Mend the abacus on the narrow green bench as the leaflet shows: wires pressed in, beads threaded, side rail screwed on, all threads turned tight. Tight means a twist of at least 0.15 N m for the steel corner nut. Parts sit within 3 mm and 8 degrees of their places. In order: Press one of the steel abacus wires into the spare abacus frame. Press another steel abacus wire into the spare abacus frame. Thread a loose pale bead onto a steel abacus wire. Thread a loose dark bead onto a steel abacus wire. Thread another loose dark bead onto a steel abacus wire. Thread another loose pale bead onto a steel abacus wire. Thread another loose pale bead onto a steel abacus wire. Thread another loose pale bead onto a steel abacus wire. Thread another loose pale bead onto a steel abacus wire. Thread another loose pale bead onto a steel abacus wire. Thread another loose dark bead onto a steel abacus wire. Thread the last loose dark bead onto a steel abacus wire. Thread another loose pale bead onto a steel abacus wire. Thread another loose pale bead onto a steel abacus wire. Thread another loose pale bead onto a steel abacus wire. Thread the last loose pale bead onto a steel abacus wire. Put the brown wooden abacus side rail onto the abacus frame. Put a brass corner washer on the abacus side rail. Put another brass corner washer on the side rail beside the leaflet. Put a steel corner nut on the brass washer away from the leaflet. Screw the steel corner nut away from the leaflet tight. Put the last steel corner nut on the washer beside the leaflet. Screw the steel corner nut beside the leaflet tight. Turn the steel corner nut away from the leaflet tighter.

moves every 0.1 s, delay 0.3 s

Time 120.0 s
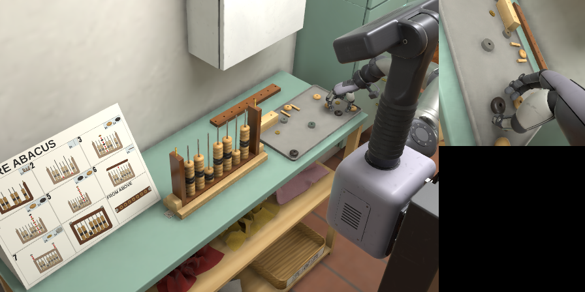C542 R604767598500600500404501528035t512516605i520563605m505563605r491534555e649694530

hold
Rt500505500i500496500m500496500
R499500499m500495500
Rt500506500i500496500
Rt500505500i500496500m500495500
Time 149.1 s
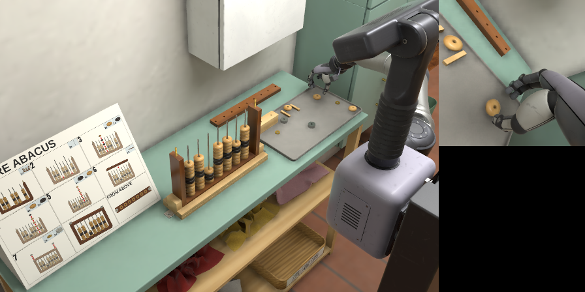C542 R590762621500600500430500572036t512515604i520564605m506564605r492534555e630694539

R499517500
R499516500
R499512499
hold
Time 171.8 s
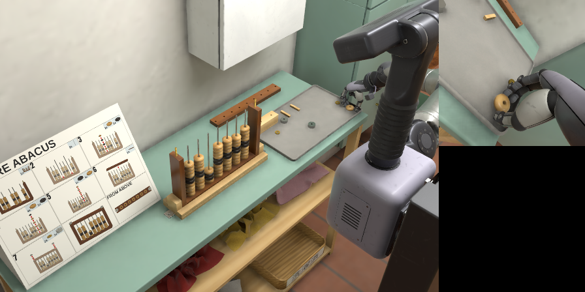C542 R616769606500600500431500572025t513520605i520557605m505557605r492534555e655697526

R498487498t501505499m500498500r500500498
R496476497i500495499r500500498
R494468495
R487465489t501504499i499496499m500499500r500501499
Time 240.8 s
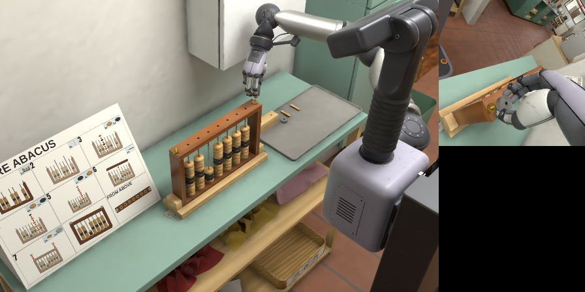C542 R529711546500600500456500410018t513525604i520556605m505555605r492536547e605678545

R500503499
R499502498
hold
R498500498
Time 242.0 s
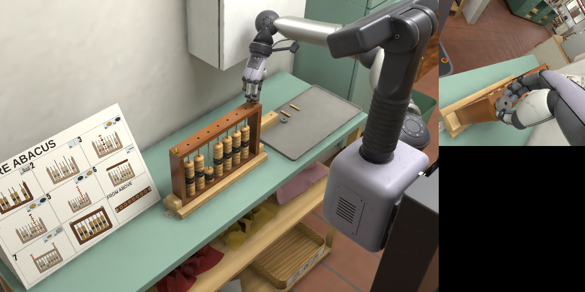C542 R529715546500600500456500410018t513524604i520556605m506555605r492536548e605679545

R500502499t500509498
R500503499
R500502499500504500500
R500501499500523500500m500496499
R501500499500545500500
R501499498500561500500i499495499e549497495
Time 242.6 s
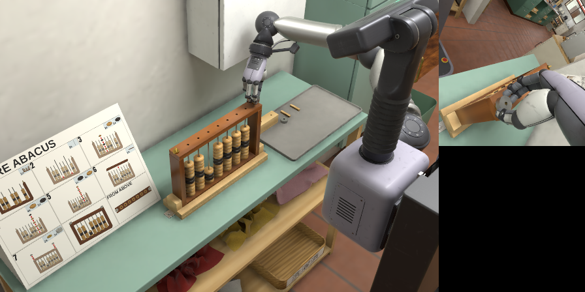C542 R529716546500600500456500410018t513525604i520556605m506555605r492536547e606679545

R501499497500566501500t502509497m499496498
R500499497500564501500t503509497m499495498
R500499497500561501500
R499499497500559501500
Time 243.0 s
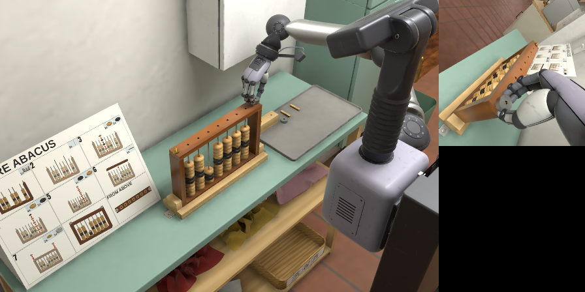C542 R529716546501600501416501446017t511526604i520556605m506555605r492536547e620678543

R499499497500559501500
R499499497500561501500
R498499497501564500500
R498499498501566500500
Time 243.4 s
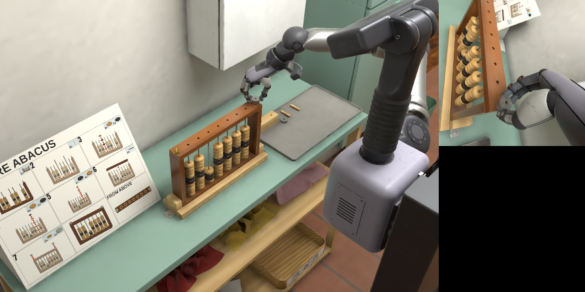C542 R529716546501600500402501518017t511525604i520556605m505554605r492536547e626671540

R497499499501567500500
R498499499501568500500t504510498e443469485
R498498499501569499500
R498499499501569499500e439486484
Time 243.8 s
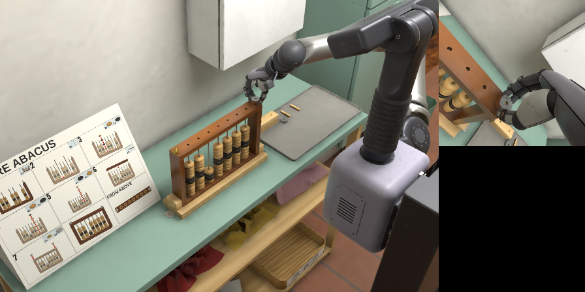C542 R529716546500600499443501582017t511525604i520556605m505554605r492536547e615659536

R498499499501568499500
R498499499501557499500t502505498i500497499m500498499e454502488
R499499498501535499500t500501500i500499500m500499500
R500499498501515499500t499498500i500501500m500502500
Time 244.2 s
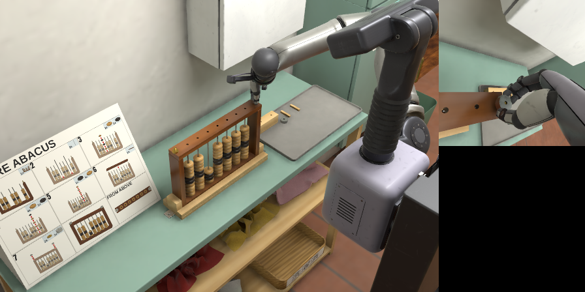C542 R529716546499600499523501597017t512526604i520556605m505554605r492536547e594653531

Rt500497500i500503500m500503500
R500499499t500496500i500504500m500504500
hold
Rt500497500r500499501
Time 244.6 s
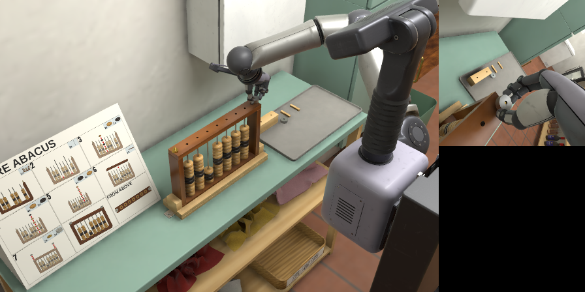C542 R528716546500600500560500580020t511524604i520557606m505556605r492536547e587653529

Rt501498500m500501500r500499504
Rt501498500r500498506
Rm500501500r500499506
R500499498500490500500i500499500r500499505
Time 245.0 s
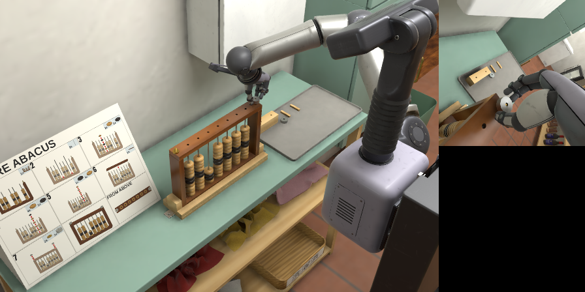C542 R528716546500600500560500580027t511520604i520561606m505559605r492536547e587653529

R500499498500468500500e523498507
R501499498500447500500
R502499498500436500500r500500501e553505516
R502499498500433500500
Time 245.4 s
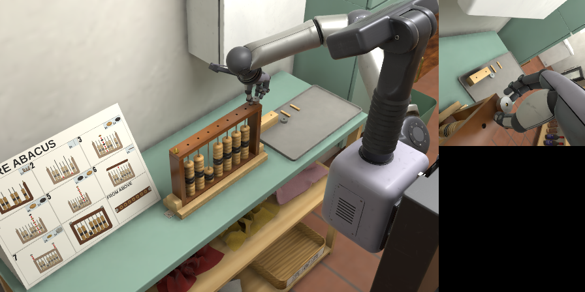C542 R528716546500600500549500587028t512519604i520560606m505560605r492534554e590653530

R501500498500433500500
R500500499500433500500e557529515
R500499499500433500500
R500499500500434500500
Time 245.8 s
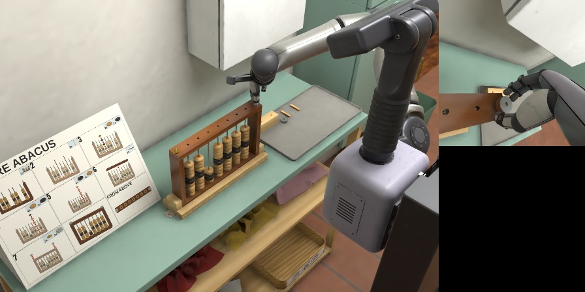C542 R529716545500600500481500598028t512519604i520560606m505560605r492534555e609656535

R500499500500437501500
R499500500500440501500e516531509
R499500501500441501500
R499500501500441500500
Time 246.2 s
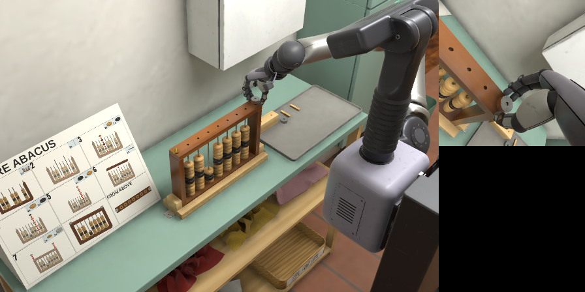C542 R529716545501600500415501553028t512519604i520560606m505560605r492534555e625667539

R499499501500439500500
R499499500500435500500t501502500i500496500m500498500
R498499499499433501500t501504500i500494500m500495500
R498500499499433501500i500494499e448509507
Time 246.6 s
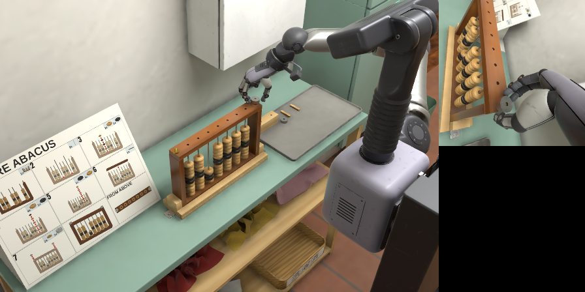C542 R529716546501600500401501483028t512519604i520560606m505560605r492534555e623675542

R498499499499450501500t500504500i500498499m500495500
Rt500503500
R501499499500491500500t500499500i500499500m501500500
Rt500503499i499496499m500499499r500500499
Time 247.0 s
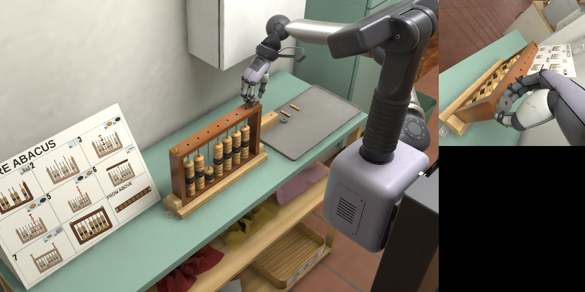C542 R528716546500600500444500417021t513522604i520556606m505556605r492534555e607678545

Rt500508498i499493499m500497499r500500497
R500500499501502500500t501510497m500496498
R500500499501519500500t501507498m500497499
R501499499501542500500t500505499i499495499m500498499r500500498
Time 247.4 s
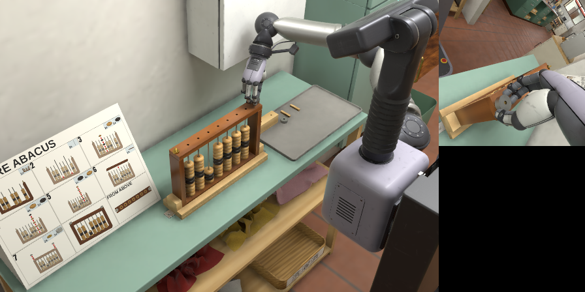C542 R528716546500600499457499410019t513523604i520556605m505554605r492534555e605678545

R501499499500559500500r500500498
R501499498500566500500t501506499r500500498e547493492
R500499498500566501500t502507498i499494498m500497499r500500498
R500499498500564501500t503508498i499493498r500500498e527474485
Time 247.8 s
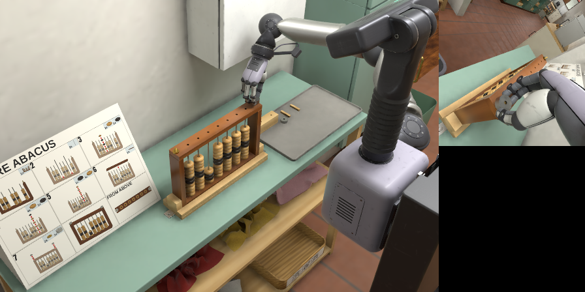C542 R529717546501600501425501434017t512525604i520555606m505554604r492534551e615676544

R500499498500561502500r500500498e514458479
R500499498500558501500r500501498
R500499498500558501500e487449474
R499499498500560500500
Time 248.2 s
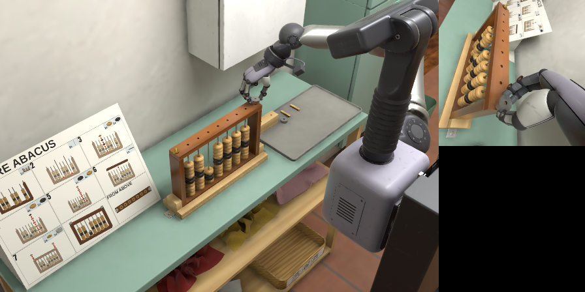C542 R529717546501600500400501499017t511525604i520555605m505553604r492534549e625668539

R499499498501563500500e461454473
R499499499502565500500t504509498r500501499
R499499499502567500500
R499498499501568500500e439478475
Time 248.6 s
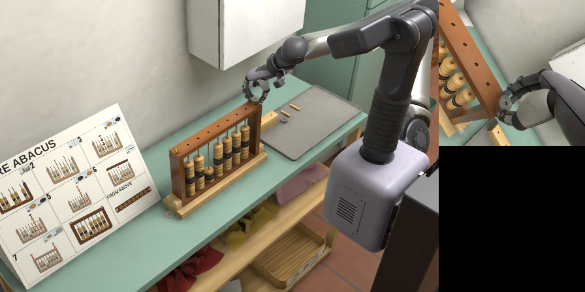C542 R529717546501600499424501565017t511525604i520555605m505553604r492535548e618651530

R498499499501568500500
R498499499501568500500e441499482
R499499498501562499500t502506499i499496499m500499500
R499499497500542499500t500502500i500499500
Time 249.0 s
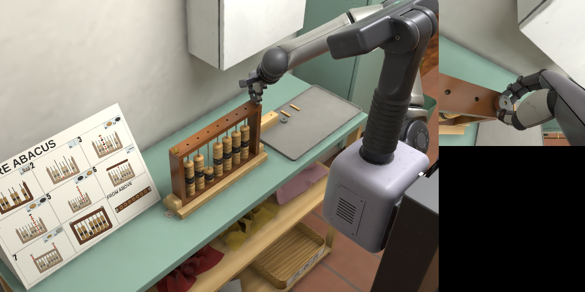C542 R529716546500600499496501600017t512524604i520555605m505553604r492536547e598642521

Rt500499500i500501500m500501500
R500499499500506500500t500498500i500502500m500503500
Rt501496500i500503500m500504500
Ri500504500
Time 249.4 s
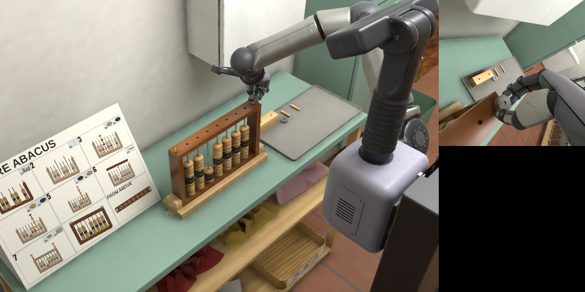C542 R529716546500600500559500581018t512524604i520555606m505553605r492536547e584643517

Rt501498500i500503500
Rt500499500m500502500r500499502
Rt500499500m500502500r500499504
Rr500499504
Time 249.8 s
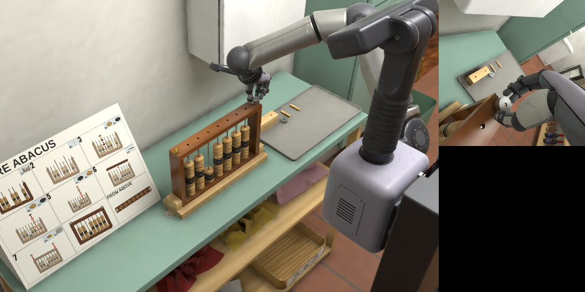C542 R529716546500600500561500579025t512520604i520559606m505557605r492536547e583643517

R500499498500494500500t500499500m500502500r500499505
R500500499500474500500r500499505e519496506
R501500499500453500500
R501500499500439500500e551498516
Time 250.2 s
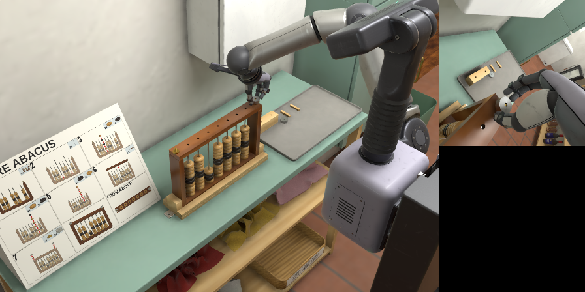C542 R529716546500600500560500580028t513519604i520560606m505559605r492535551e584643517

R501499499500434500500
R500499499500432500500e562515525
R500499499500433500500
R500500499500434500500
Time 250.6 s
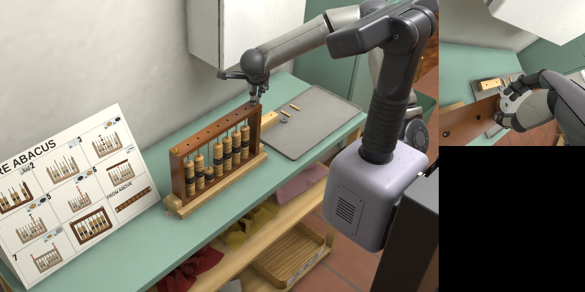C542 R529717546500600500508500600029t512519604i520560606m505560605r492534555e599642522

R500500499500436501500e549539525
R500500499500438501500
R499499500500441501500e526546524
R499499500500442500500
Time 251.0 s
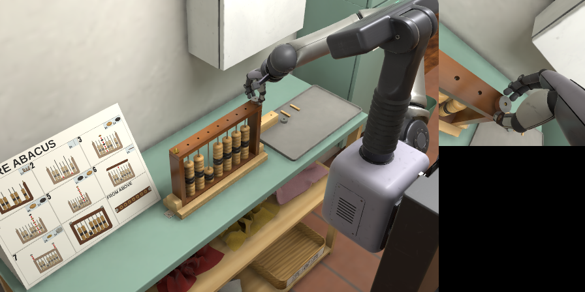C542 R529717546501600500432501574029t512519604i520560606m505560605r492534555e619652531

R499500501500442500500
R499500500500440500500
R499500500500437501500
R499499499500434501500t500505500i500494499m500496500e463519513
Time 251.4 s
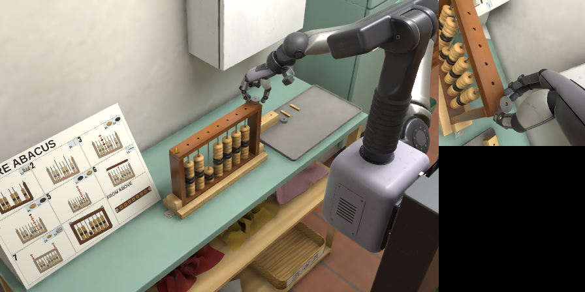C542 R529717546501600500400501501029t512519604i520560606m505560605r492534555e625666538

R499499498500432501500i500494499
R498499498499441501500i500495500m500496500
R498499498499462501500t500504500i500501500m500496500
Rt500499500i499500500m500501500
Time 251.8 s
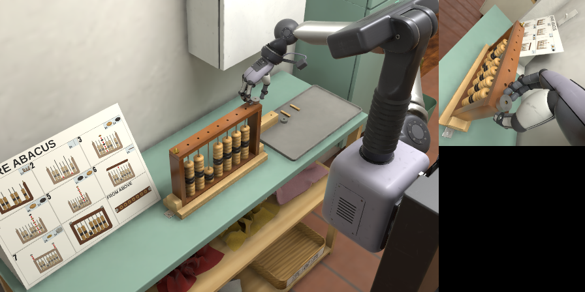C542 R529717546501600500422501437025t513521604i520558605m505559605r492534555e613673543

Rt500504499i499498499m500499500
R501500498t501508498i499495499m500498499r500500498
Rt501510497i499494499m500496499
R500500499501509500500r500500497
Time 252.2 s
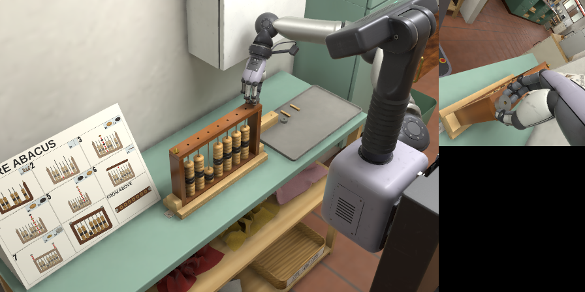C542 R528717546500600499456499410021t513523605i520557605m505556605r492534555e605674544

R500499499501530499500t501510497i500494499m500497499
R501499499501551499500r500500498e543496497
R501499498500563500500t501508498r500500498
R501499498500565501500t503509498r500500498
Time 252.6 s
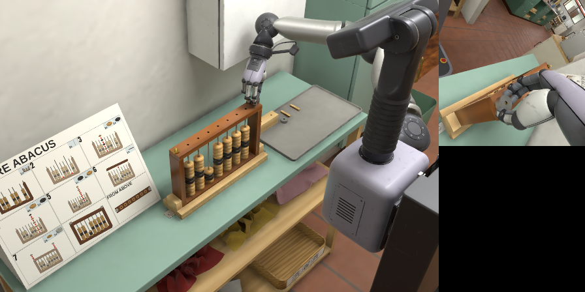C542 R528717546500600500445500416017t512525604i520556605m505554604r492534552e608674543

R500499498500563501500i498494498m500497499r500500498
R500499498500561501500r500500498
R500499498500558501500r500501498
R500499498501557501500
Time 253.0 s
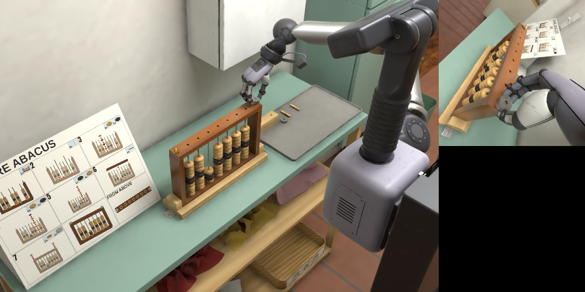C542 R529717546501600500405501470017t511525604i521555605m505554604r492534550e623669540

R499499498501558500500
R499499498501560500500
R499499498501562500500t504510497r500501499e457458471
R499499499502564500500
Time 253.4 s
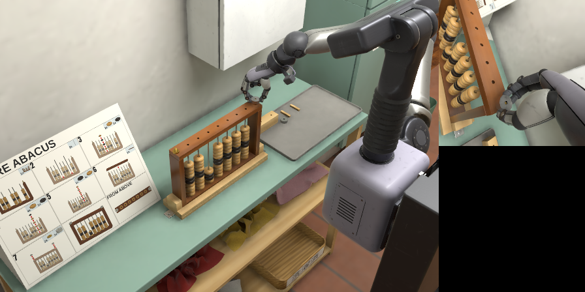C542 R529717546501600499408501540017t511525604i520555605m505554604r492535548e622655532

R499498499502567500500
R498498499502568500500e438483473
R498499499501568499500
R499499499501568499500
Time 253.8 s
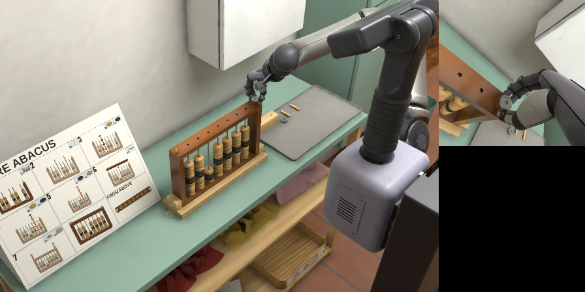C542 R529717546500600499461501592017t512525604i520555605m505554604r492536547e606641522

R499499498501557499500t502505499i500496499m500498500
R499499498501535499500t500501500i500499500m500501500
R500498499500515500500t500499500i500502500m500502500
Rt500498500i500503500m500503500
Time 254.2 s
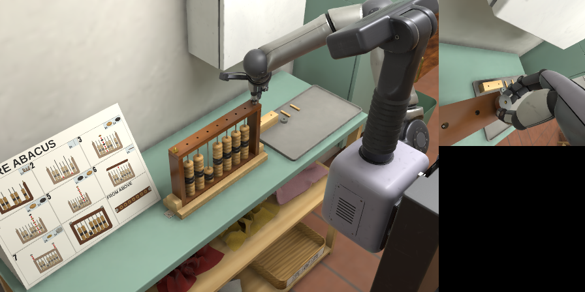C542 R529717546500600500542500591017t512525604i520556605m505554604r492536547e585641515

Rt500497500i500504500m500503500
Ri500502500m500503500
hold
hold
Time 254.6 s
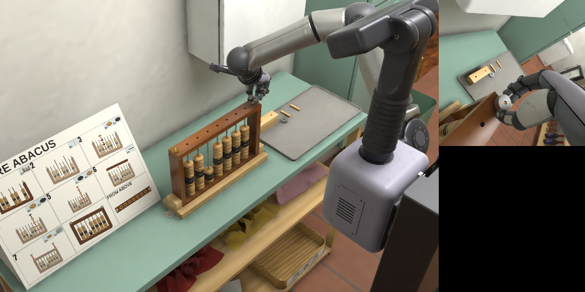C542 R529717546500600500561500579022t511523604i520558605m505556605r492536547e582641514

R500500499500489500500t501499500m500501500r500499502
R500500499500468500500
R501500499500447500500r500499502e541492509
R501499499500436500500t500498500r500499504
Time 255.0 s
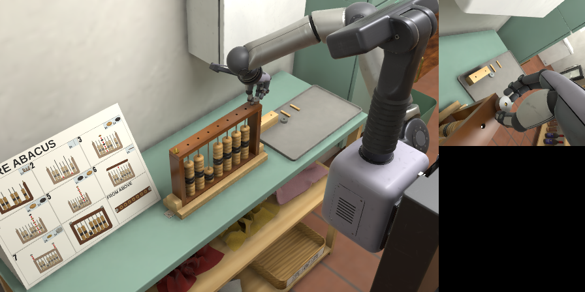C542 R529717546500600500558500581025t512521604i520559605m505558604r492536547e583641514

R501499499500433500500m500501500r500499505e560504523
R500499499500433500500i500501500
R500500499500434500500r500500503
R500500499500436500500e555533530
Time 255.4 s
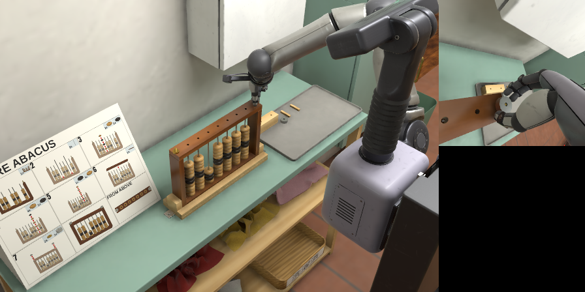C542 R529717546500600499491501600027t512520604i520559605m505559604r492534552e599639518

R500500499500438501500m500500501e548544533
R499500500500440501500r500500501e538550532
R499500501500442501500
R499500500501443500500
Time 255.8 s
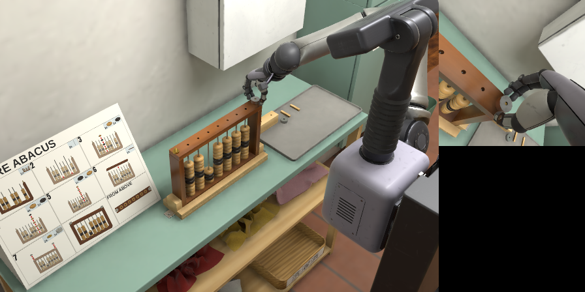C542 R529717545501600499422501563028t512519604i520560605m505560605r492534555e619650529

R499499500501444500500
R500499500501442500500
R500500500500438500500
R499500499499434501500t501504501i500495500m500494500
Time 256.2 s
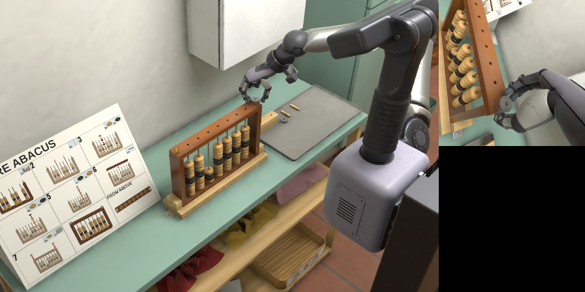C542 R529717546501600500400501498028t512519604i520560605m505560605r492534555e624665538

R498500498499432501500e451515511
R498499497499442501500i500495500m500494500
R499499497500464501500t500503500m500499500
Rt500504499m500498499
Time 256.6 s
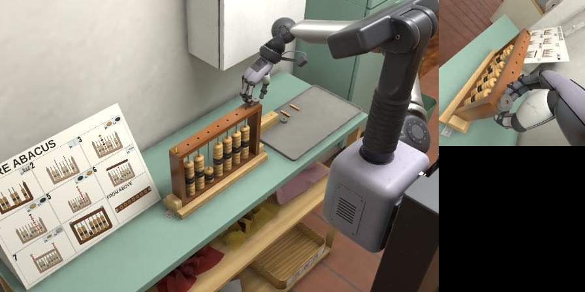C542 R529717546501600500430501428023t513521605i520557605m505556606r492534555e613672543

Rt500508497i499497499m500497498r500500498
Rt501509497i499496499m500496498
R500499499t501510497i499494498m500494498r500500497
R500499499500510499500t501507499i500495499m500495499
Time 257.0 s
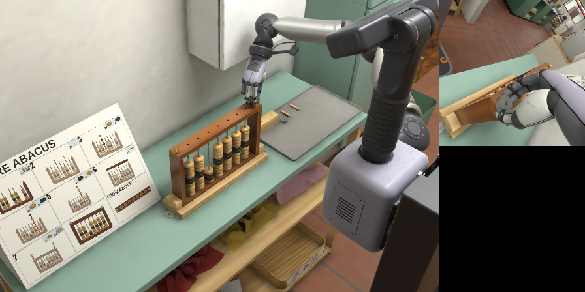C542 R529717546499600500456500410019t513524604i520556605m505554605r492534555e605673543

R500499499500532499500r500500498
R501499499501553500500r500500498
R502499499501564500500t501509498r500500498e549491492
R501499498500566501500i499495498r500500498
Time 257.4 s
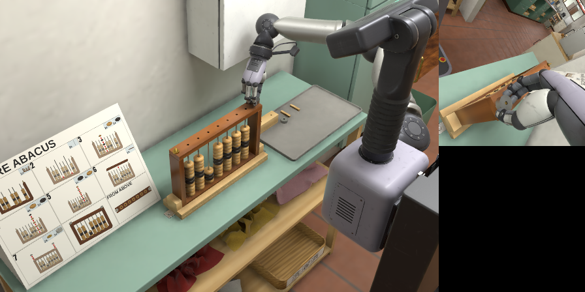C542 R528717546501600500437501422017t512524604i520555605m506553605r492534552e608673543

R500499498500563501500t502510497i499494498m499495498r500500498
R499499498500560502500r500500498
R499499498500558501500m500494498r500501498
R500498498500558501500m500495498
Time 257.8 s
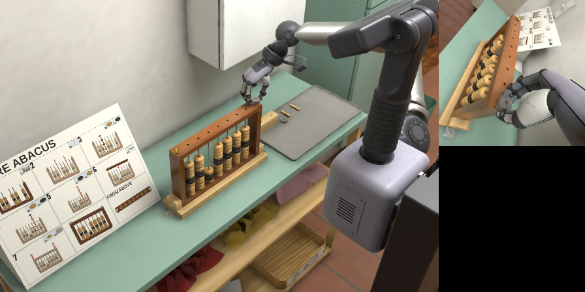C542 R529717546501600500402501481017t512525604i520555605m505553605r492534550e623668539

R500498498501558501500
R499498498501560501500
R499498499501562500500t504511497r500501499
R499498499501565500500
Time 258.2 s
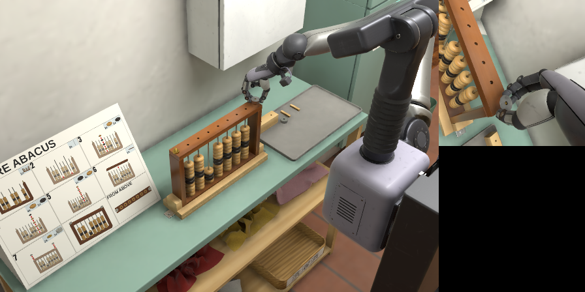C542 R529717546501600499413501549017t511524604i520555605m505553605r492535548e621651530

R499498499502567500500e440478466
R499498499502568500500
R499498499501568500500
R499499499501568500500e443507484
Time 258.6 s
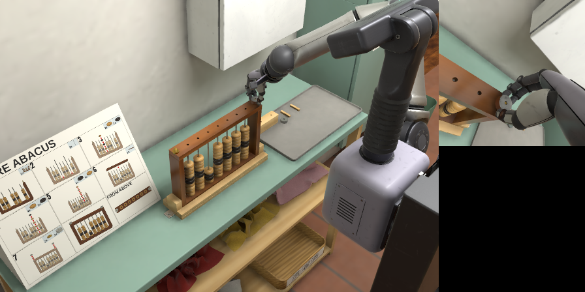C542 R529717546500600499483501599017t512525604i520555605m505553605r492536547e602637516

R499499498501555499500t501506499i499497500m500498500
R499499498501533499500t499500500i500501500m500501500
Rt500498500i500501500m500502500
R501499499500503500500t500497500i500503500m500503500
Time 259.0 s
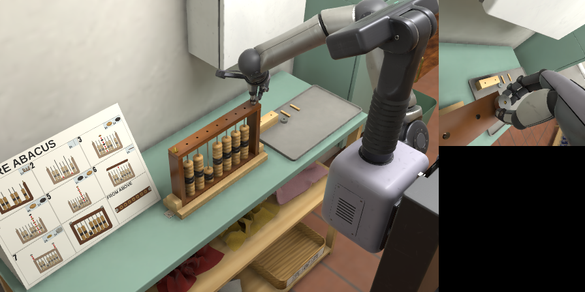C542 R529717546500600500551500586017t513524604i520555605m505552605r492536547e583639510

Rt501496500i500504500m500504500
Ri500503500m500504500
Rt500498500i500501500
Rm500503500r500499503
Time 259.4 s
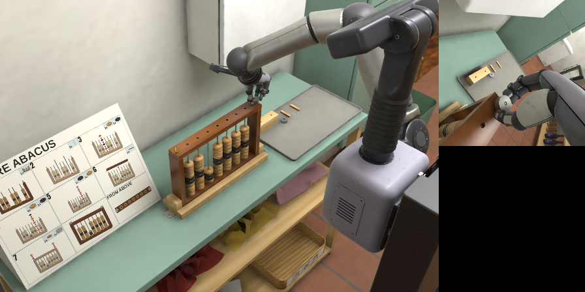C542 R529717546500600500561500579023t512521605i520558605m505555605r492536547e580639510

Rt500499500r500499504
Ri500501500m500502500r500499504
R500499499500487500500r500499505
R500499500500465500500r500499504e526492505
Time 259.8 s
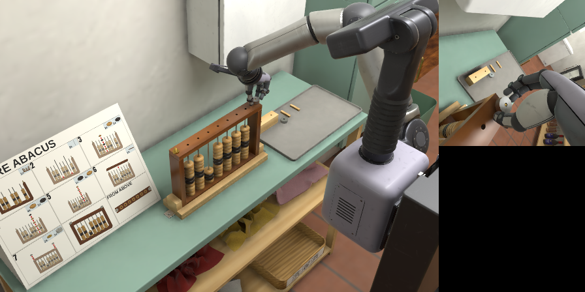C542 R529717546500600500561500580028t513519605i520559605m505559605r492535550e580639510

R500499499500446500500r500499504
R501499499500436500500e554494517
R500499498500433500500
R500500498499433500500e562512530
